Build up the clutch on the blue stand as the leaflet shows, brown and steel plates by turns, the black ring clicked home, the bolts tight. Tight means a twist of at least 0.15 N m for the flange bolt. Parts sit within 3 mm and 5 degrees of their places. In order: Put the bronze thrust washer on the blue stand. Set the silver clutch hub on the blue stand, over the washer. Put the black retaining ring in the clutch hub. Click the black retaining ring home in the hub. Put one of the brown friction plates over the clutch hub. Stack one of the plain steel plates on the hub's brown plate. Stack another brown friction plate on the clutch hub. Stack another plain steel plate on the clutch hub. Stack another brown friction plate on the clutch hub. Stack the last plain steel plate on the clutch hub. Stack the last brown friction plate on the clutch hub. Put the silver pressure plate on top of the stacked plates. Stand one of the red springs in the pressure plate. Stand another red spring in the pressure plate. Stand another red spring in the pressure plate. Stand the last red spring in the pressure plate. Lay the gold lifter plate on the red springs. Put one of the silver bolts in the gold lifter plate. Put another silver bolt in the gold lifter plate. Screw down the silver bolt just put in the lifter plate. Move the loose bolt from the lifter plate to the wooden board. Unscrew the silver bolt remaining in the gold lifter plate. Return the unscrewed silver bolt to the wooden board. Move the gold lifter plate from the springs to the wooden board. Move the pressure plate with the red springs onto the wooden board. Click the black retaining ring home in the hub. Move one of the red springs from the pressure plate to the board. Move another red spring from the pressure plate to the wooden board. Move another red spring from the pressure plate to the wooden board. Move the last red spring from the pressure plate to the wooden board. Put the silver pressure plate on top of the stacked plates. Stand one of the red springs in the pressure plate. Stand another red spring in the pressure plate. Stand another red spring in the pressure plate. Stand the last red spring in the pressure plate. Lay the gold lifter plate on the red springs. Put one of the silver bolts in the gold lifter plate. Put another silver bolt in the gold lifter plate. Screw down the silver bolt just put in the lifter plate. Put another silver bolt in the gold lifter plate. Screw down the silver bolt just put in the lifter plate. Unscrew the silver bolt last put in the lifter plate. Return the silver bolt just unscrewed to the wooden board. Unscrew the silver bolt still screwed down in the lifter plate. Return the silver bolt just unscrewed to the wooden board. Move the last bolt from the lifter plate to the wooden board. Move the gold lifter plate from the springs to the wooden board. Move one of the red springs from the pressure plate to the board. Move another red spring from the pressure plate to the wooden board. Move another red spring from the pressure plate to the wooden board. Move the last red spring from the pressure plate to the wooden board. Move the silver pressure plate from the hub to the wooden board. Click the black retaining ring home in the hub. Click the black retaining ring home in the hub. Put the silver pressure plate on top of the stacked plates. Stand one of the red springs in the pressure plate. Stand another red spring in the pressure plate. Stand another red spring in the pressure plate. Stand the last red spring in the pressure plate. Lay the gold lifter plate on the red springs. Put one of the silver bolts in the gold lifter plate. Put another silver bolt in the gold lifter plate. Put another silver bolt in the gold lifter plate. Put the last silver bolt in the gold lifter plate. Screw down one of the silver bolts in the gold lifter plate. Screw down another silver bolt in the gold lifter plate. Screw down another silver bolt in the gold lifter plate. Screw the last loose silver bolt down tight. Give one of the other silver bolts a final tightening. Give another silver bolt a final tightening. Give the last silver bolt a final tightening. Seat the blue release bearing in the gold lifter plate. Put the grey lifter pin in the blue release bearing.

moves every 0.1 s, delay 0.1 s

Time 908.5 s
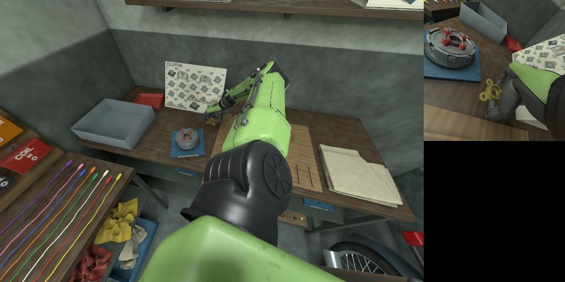C552 R507655407499600497410500544023t516520607i516573607m507545563r490543556e548559349 E434552

R546514509501517499500
R541515506501516499500
R534514503501514499500
R525511501501511500500
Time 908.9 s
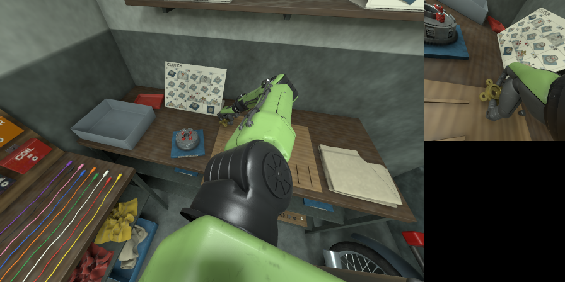C552 R526662411499600499424500565023t516520607i516573607m507545563r490543556e555565345 E434552

R517508500501508500500
R511505500500505499500
R506503500500503499500
hold
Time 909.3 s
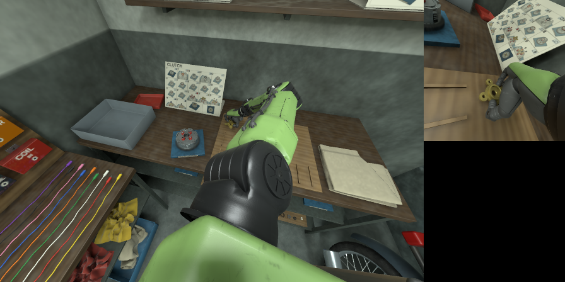C552 R535665412499600500433500574023t516520607i516573607m507545563r490543556e559569342 E434552

hold
R500500500
hold
hold
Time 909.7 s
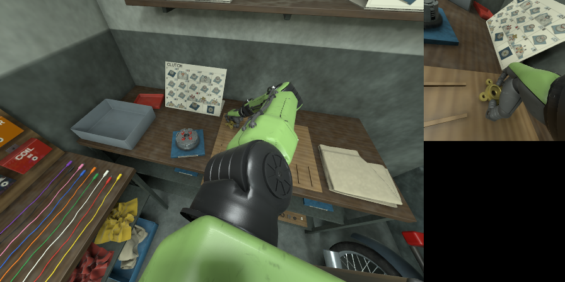C552 R536666412500600500434500575023t516520607i516573607m507545563r490543556e559569342 E434552

hold
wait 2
R500500499
R500502499
R500503500
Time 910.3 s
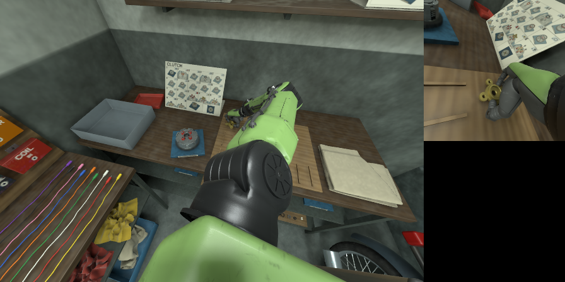C552 R536666412500600500434500575023t516520607i516573607m507545563r490543556e559569342 E434552

R499503500
R499503500
R500504500
R500503500
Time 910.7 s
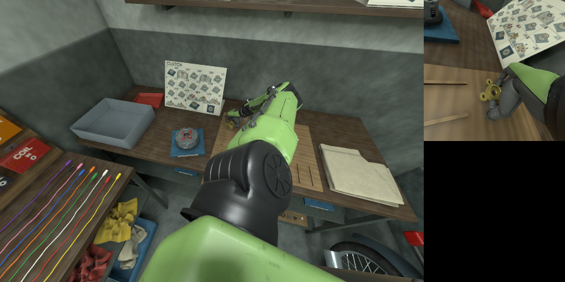C552 R536666412500600500434500575023t516520607i516573607m507545563r490543556e559569342 E434552

R500502500
hold
hold
hold
